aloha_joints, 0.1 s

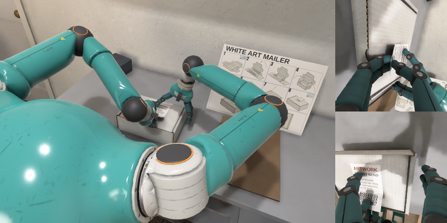R joints 91 50 -69 94 -88 76 -31, 510 -73 879, -1 23 -97, 5 -97 -23, 126, tips 0 -75 146, 12 74 147, -12 74 147. L joints 110 26 -94 122 -133 100 129, 434 -18 903, 71 8 -70, 70 7 71, 0, tips 0 7 144, 12 -5 146, -12 -7 146. Torso joints 444. Base. Camera -157 -288 1503, 70 25 -67, 38 -92 5
[1.916, 0.448, -1.642, 2.129, -2.320, 1.738, 2.258, 0.00, 0.000, 0.007, 0.144, 0.012, -0.005, 0.146, -0.012, -0.007, 0.146, 1.584, 0.876, -1.213, 1.635, -1.542, 1.326, -0.545, 1.00, 0.000, -0.075, 0.146, 0.012, 0.074, 0.147, -0.012, 0.074, 0.147, 0.444, 0.000, 0.000, 0.000]

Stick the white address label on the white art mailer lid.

[1.915, 0.449, -1.642, 2.130, -2.320, 1.737, 2.257, 0.00, 0.000, 0.004, 0.143, 0.012, -0.003, 0.145, -0.012, -0.005, 0.145, 1.574, 0.873, -1.217, 1.633, -1.552, 1.314, -0.547, 1.00, 0.000, -0.075, 0.146, 0.012, 0.074, 0.147, -0.012, 0.074, 0.147, 0.444, 0.000, 0.000, 0.000]
